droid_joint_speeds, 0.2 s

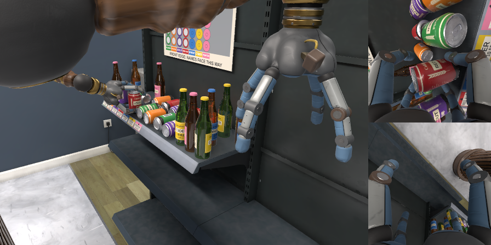R joints 93 90 -79 105 93 -100 -78, 504 -645 299, 0 0 -100, 0 100 0, 195, tips 0 -110 179, 109 0 179, 0 109 179, -109 0 179. L joints 87 66 -127 130 -17 -54 128, 649 329 71, 90 0 -44, -31 -71 -63, 108, tips 0 64 178, 64 0 179, 0 -64 179, -63 -1 179. Torso joints 516. Base. Camera 81 -921 502, 53 76 -38, 82 -57 1

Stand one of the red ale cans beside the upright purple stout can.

[0.01, -0.01, -0.01, 0.01, -0.01, 0.01, 0.00, 0.00, 0.000, 0.000, 0.000, 0.000, 0.000, 0.000, 0.000, 0.000, 0.000, 0.000, 0.000, 0.000, -0.49, 0.61, 0.38, 0.12, 1.53, -0.32, -0.18, 0.45, 0.000, 0.000, 0.000, 0.000, 0.000, 0.000, 0.000, 0.000, 0.000, 0.000, 0.000, 0.000, 0.007, 0.000, 0.000, 0.00]
